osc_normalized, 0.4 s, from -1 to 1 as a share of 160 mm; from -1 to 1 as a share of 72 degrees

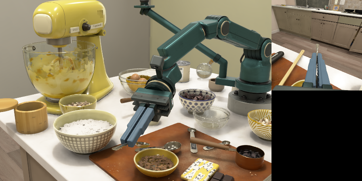R 568 -144 870, 94 3 -33, 3 -100 -1, 3. Camera 1026 115 1141, -84 -45 -31, -47 88 0

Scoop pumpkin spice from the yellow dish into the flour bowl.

[0.004, 0.095, 0.027, 0.011, -0.197, 0.032, 1.00]
